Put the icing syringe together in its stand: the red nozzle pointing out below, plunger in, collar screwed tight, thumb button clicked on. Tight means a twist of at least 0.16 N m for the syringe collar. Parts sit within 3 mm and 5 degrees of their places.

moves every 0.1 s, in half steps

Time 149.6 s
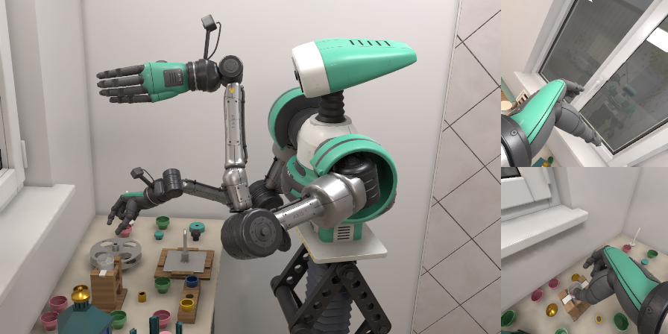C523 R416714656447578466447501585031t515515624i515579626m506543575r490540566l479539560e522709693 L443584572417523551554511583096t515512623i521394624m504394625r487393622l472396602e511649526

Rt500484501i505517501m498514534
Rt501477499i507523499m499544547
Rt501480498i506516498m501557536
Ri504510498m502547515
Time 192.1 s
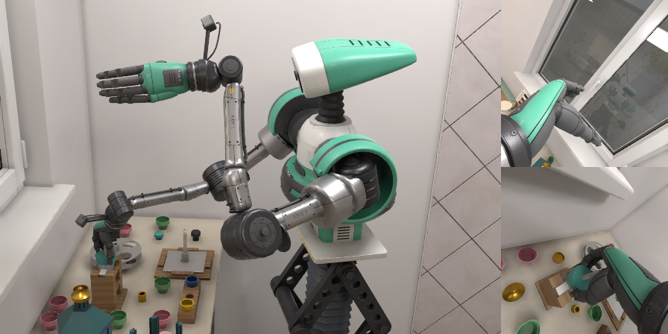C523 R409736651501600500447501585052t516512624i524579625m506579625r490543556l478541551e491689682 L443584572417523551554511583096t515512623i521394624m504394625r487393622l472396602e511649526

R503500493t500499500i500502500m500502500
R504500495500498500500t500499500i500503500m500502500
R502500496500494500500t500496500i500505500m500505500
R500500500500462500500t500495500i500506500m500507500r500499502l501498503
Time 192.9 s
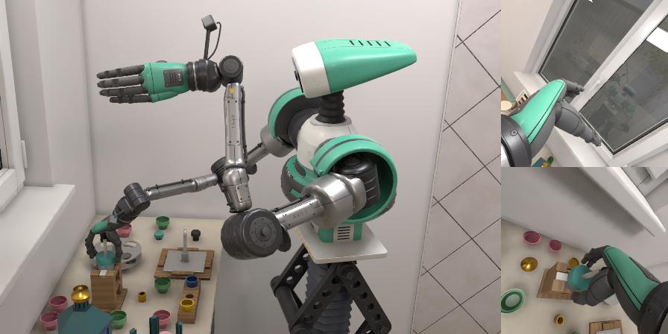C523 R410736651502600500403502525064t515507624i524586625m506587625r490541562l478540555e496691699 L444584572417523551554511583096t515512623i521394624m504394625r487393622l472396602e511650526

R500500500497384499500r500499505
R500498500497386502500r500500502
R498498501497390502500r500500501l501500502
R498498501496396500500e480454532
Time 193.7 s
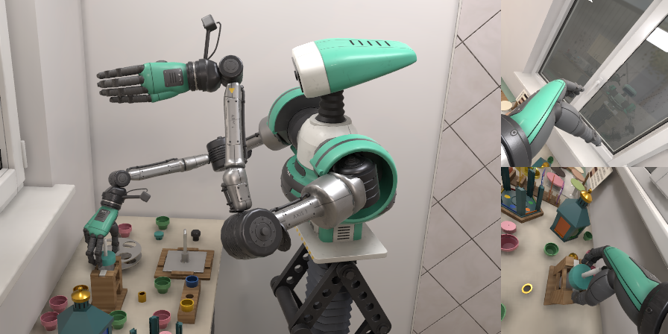C523 R410736651502600500465501406064t515508624i524586625m506587625r490540566l478539559e491679710 L444584572417523551554511583096t515512623i521394624m504394625r487393622l472396602e511649526

R501498497497434499500
R501498497498472501500
R501500502
hold
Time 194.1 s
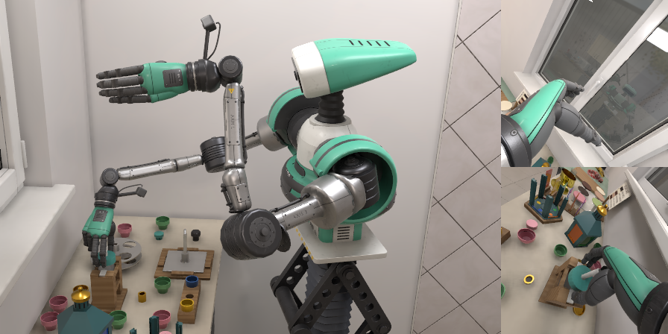C523 R410736650501600499485500401064t515508624i524586625m506587625r490540566l478539559e486678704 L443584572417523551554511583096t515512623i521394624m504394625r487393622l472396602e511649526

hold
hold
Rt500503500i499497500m500497500
R499498498t500505500i499495500m500495500
R499498498i500495500m500495500
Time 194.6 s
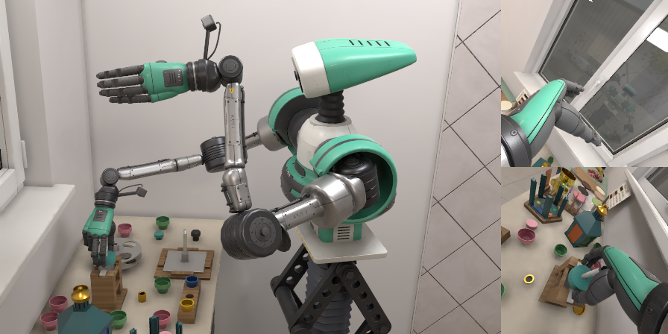C523 R410736650501600499485500401059t516510624i524584625m506584625r490540566l478539559e486678704 L443584572417523551554511583096t515512623i521394624m504394625r487393622l472396602e511649526

R499498498500502500500t499505500i500495500m500495500
Rt499504500i500495500m500495500
R499500498500502500500t500499500i500495500m500495500
Rt500501500i500499500m500499500
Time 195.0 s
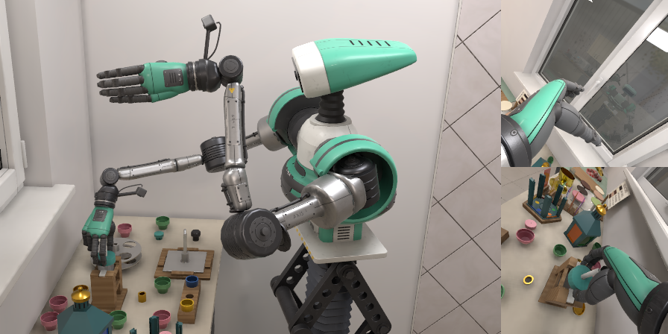C523 R409736650501600499484500401052t515512624i524579625m506579626r490540566l478539559e486678703 L444584572417523551554511583096t515512623i521394624m504394625r487393622l472396602e511649526

R500500500500502500500t501508499i500498500m500498499r500500499
Rt501517498i499496499m500495498r500500497l501500497
R501498502500508500500t501519497i499493499m500493498
R498498501502544499500t501517498i499492499m500492498r500500497
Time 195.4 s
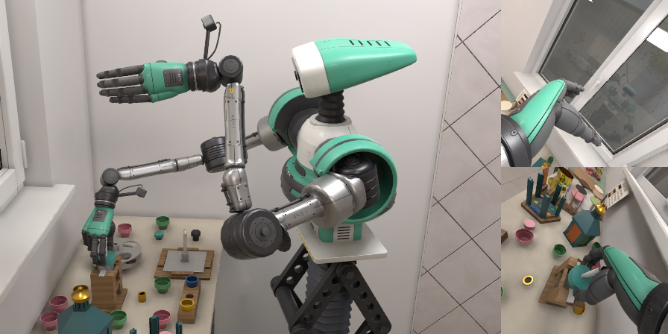C523 R409736650501600499482500402049t515515624i524579625m506579625r490540564l479539557e487678704 L443584572417523551554511583096t515512623i521394624m504394625r487393622l472396602e511649526

R498500501502582499500t501517498i499490499m500490498r500500497l501501498
R498500501501602502500l501501498e552536547
R498498501499602503500r500500497l500500498
R498498501498604501500t501518497l500500498
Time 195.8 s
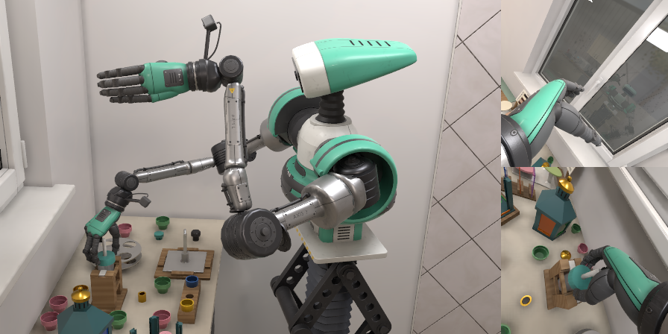C523 R409736651502600500428501430049t515514624i524578625m506578625r490540561l479540554e495683713 L444584572417523551554511583096t515512623i521394624m504394625r487393622l472396602e511650526

R498498501500606500500r500501497l500500498
R498500501502612499500
R498498501503614501500r500501498l500501498
R498498501503616501500
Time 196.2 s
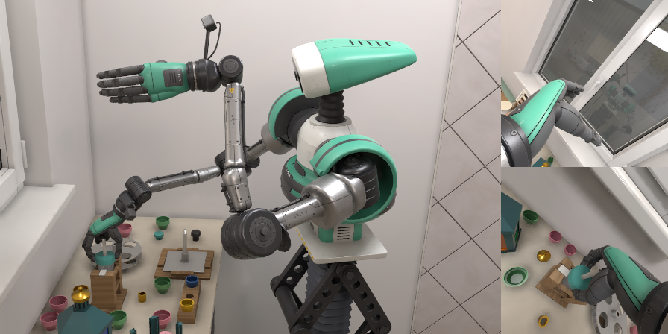C523 R409736651502600499400502498049t515514624i524578625m506578625r490541558l479540552e497689707 L444584572417523551554511583096t515512623i521394624m504394625r487393622l472396602e511649526

R499498503503618501500
R499498503503618501500m500492498r500501499l500501499
R502498503504618500500
R504498502503594498500
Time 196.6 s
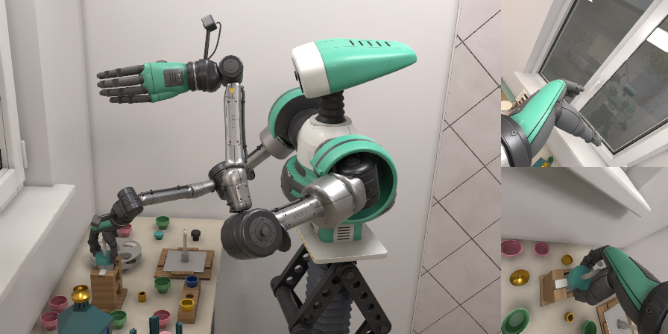C523 R409736651501600499429502571049t515513624i524577625m506577625r490542556l478542551e493692687 L444584572417523551554511584096t515512623i521394624m504394625r487393622l472396602e511649526

R503496501503550498500i499492499r499501499
R501498502502516499500
hold
hold
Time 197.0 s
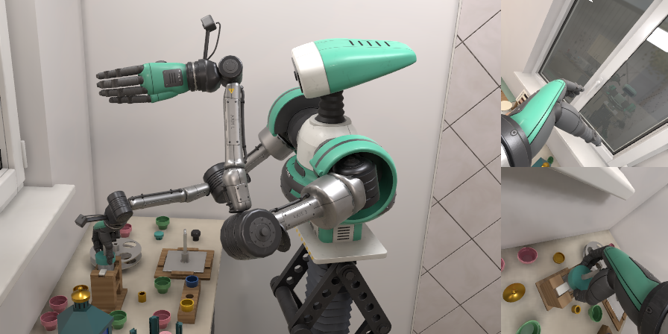C523 R409736651501600499447501585049t514514624i524577625m506577625r490542556l478542551e491690680 L443584572417523551554511583096t515512623i521394624m504394625r487393622l472396602e511649526

hold
Rt502514498i499494499m500494499
R502498499502498499500t501505500i500498500m500498500
R502498496t500499500i500501500m500501500
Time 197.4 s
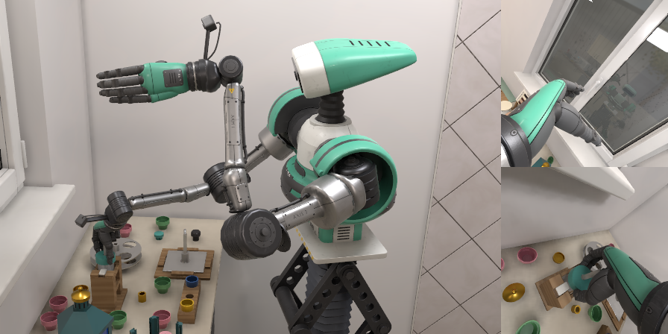C523 R409736651501600500447501585050t515513624i524578625m506578625r490542556l478542551e491690680 L443584572417523551554511583096t515512623i521394624m504394625r487393622l472396602e511649526

R504500495500498500500t500499500i500501500m500501500
Rt500498500i500502500m500502500
R502500499500492500500t500498500i500502500m500502500
R500498500500454500500t500495500i500506500m500506500r500499502l500499501
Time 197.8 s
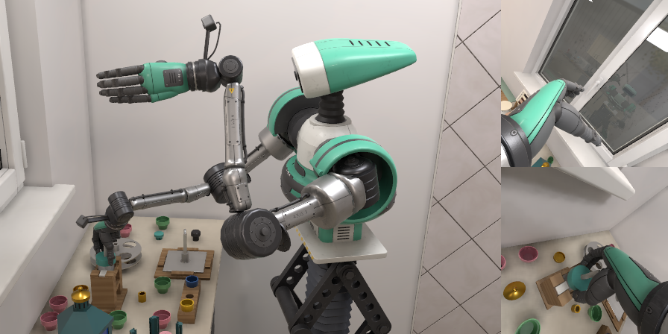C523 R410736651501600500445501583055t515511624i524580625m506580626r490542556l478542551e492691681 L443584572417523551554511583096t515512623i521394624m504394625r487393622l472396602e511649526

R500500500499414498500t500496500m500506500r501497503e525512591
R501502502497390499500r500499506l501498505
R501502502497384499500i499502500r500499504l501499504
R501502502497382499500l501499506
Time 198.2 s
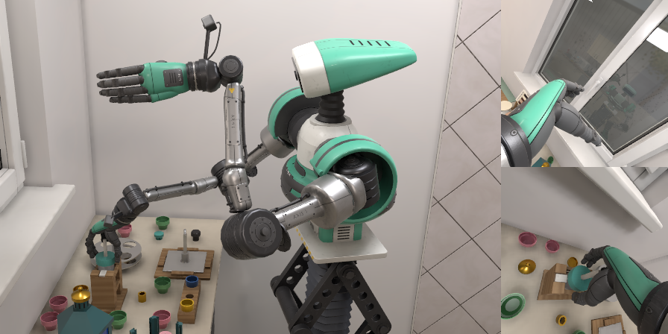C523 R410736651502600500405502531064t515507624i524586625m507586625r490540561l478540555e497692699 L444584572417523551554511583096t515512623i521394624m504394625r487393622l472396602e511649526

R501500502497382499500r500501504
R500498500496386500500r500500504l500499504
R500498500496392500500t500501500l500500502
R498498501497396502500r500500502l500500501e478456528
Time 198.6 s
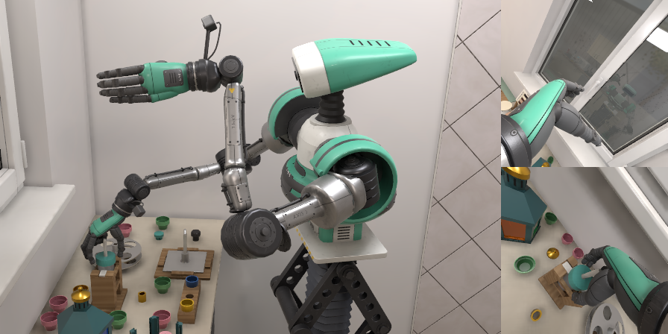C523 R410736650502600501411502455064t515507624i523586625m507586625r490540565l478539559e498686712 L444584572417523551554511583096t515512623i521394624m504394625r487393622l472396602e511649526

R498498504498398501500r500500501
R496498505497398499500
R500500500496396498500
R501498497497410499500
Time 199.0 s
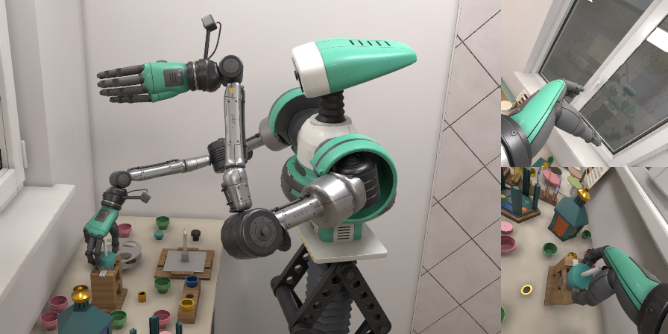C523 R410736651502600500462501407064t515507624i523586625m507586625r490540566l478539560e490680708 L444584572417523551554511583096t515512623i521394624m504394625r487393622l472396602e511649526

R501496497498446501500
hold
hold
R501500502500500500500
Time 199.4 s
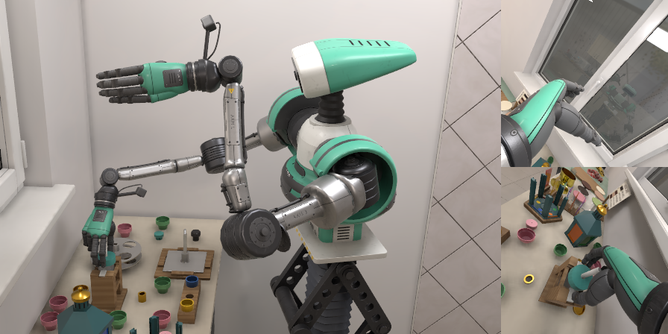C523 R410736651501600500485500401064t515507624i523586625m507586625r490540566l478539560e486678703 L443584572417523551554511583096t515512623i521394624m504394625r487393622l472396602e511649526

hold
hold
R499498498t500502500i500499500m500498500
Rt500505500i500495500m500495500
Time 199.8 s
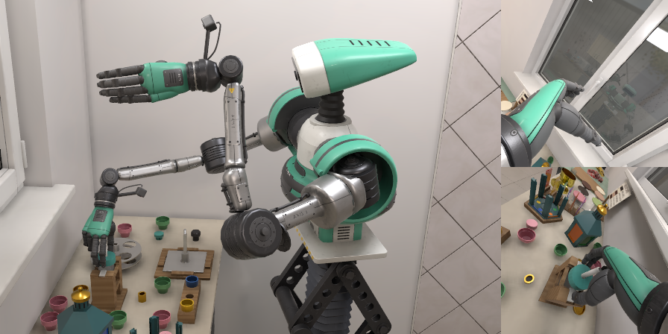C523 R410736651501600500485500401063t515508624i523586625m507586626r490540566l478539560e486678703 L443584572417523551554511583096t515512623i521394624m504394625r487393622l472396602e511649526

R501498497500502500500t500505500m500495500
R501500497t500505500i500495500m500495500
R501500497500502500500t500504500i500495500m500495500
Rt500504500i500495500m500495500
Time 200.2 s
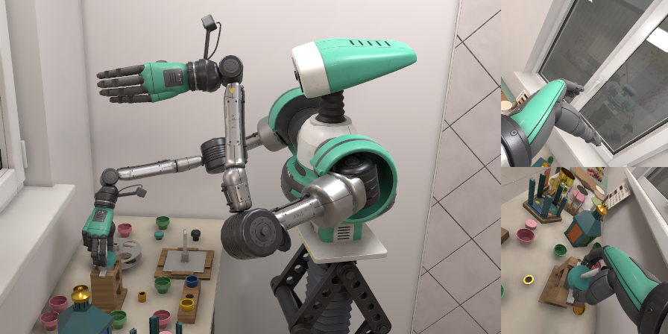C523 R410736650501600499484500401052t515512624i523580625m506580626r490540566l478539560e486678703 L444584572417523551554511583096t515512623i521394624m504394625r487393622l472396602e511649526

R499500498500502500500t500499500i500495500m500499500
Rt501504500i500499500m500498499
R500500500500502500500t501512499i500497499m500495498r500500498l501500498
R501500502500508500500t501519498i499494499m500492498r500500497
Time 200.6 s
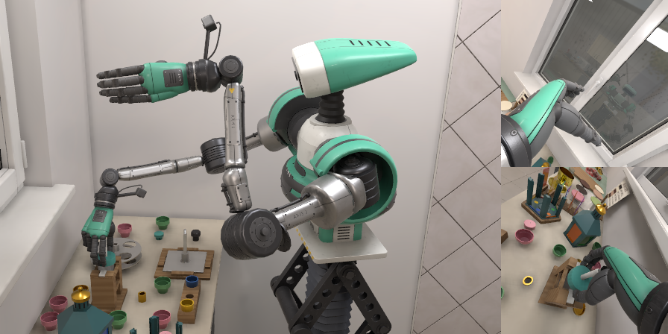C523 R409736650502600500483500401051t515512624i524578625m506578625r490540566l479539559e486678703 L444584572417523551554511583096t515512623i521394624m504394625r487393622l472396602e511649526

R498500501500542500500t501519497i499493499r500500497l501500497
R498500501501580502500i499491499m500491498r500500497
R498498501501600502500t502518497r500500497l501500497e547524555
R498498501500602500500r500500497
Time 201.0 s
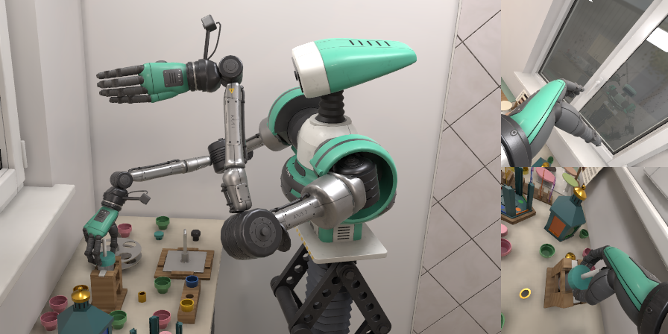C523 R409736650501600501442501418049t515514624i524578625m507578625r490540562l479539556e493682711 L444584572417523551554511583096t515512623i521394624m504394625r487393622l472396602e511649526

R498498501498602501500m499490498r500500497l500500498
R498498501500606500500r500501497l500500498
R497498499501598502500
R497498499501582502500m500491498r500501498l500501498
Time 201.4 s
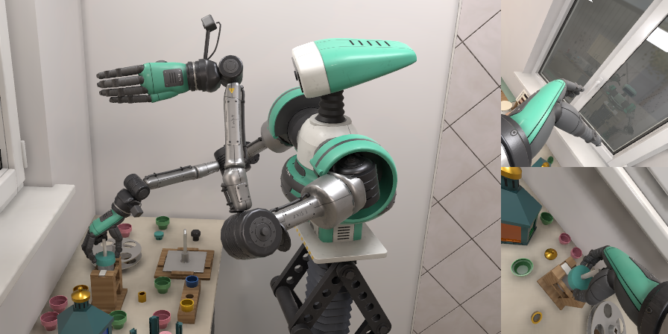C523 R409736651502600500403502475049t515514624i524578625m506577625r490541558l479539553e497686711 L443584572417523551554511583096t515512623i521394624m504394625r487393622l472396602e511649526

R498498501501566502500
R498498501500560500500
R498498501502560499500r499501499l500501499
R499498503502560499500
